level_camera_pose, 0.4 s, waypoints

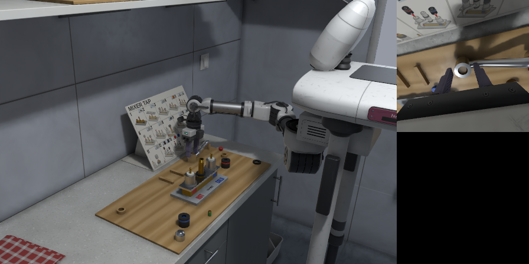R -9 747 1544, -3 100 -5, 53 6 84, 48. Base. Camera 801, 1 39 92, 100 -3 0
R498687636497600495553506584048 B500500500

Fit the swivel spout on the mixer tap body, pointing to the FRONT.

R498687636497600496554505584028
